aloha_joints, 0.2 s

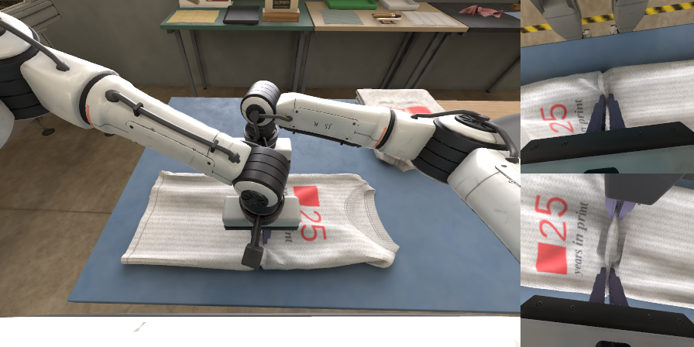R joints 76 11 -84 85 -101 92 73, 442 -1 18, -5 1 -100, 0 100 1, 8. L joints 99 9 -111 117 86 -70 107, 310 -1 17, 5 1 -100, 0 100 1, 8. Torso joints 321. Base. Head 0 53. Camera 144 0 482, 61 0 -79, 0 -100 0
[1.722, 0.153, -1.940, 2.036, 1.500, -1.218, 1.874, 0.06, 1.318, 0.200, -1.465, 1.485, -1.768, 1.612, 1.272, 0.06, 0.321, 0.000, 0.000, 0.000, -0.001, 0.920]

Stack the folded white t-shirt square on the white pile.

[1.717, 0.151, -1.944, 2.031, 1.495, -1.213, 1.875, 0.05, 1.316, 0.201, -1.468, 1.482, -1.769, 1.612, 1.270, 0.06, 0.321, 0.000, 0.000, 0.000, -0.001, 0.919]
